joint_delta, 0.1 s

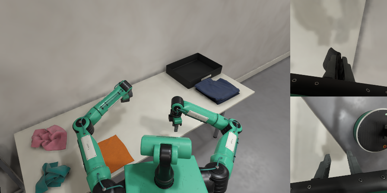R joints 77 40 -58 117 -89 115 -15, 497 -175 1019, 0 0 -100, -100 1 0, 38. L joints 96 21 -85 68 60 -84 156, 828 154 1056, 54 19 -82, 78 26 58, 13. Torso joints 574. Base. Camera -343 109 2039, 75 -9 -65, -14 -99 -3

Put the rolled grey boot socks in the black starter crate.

L500500500500500500502497 B504492500
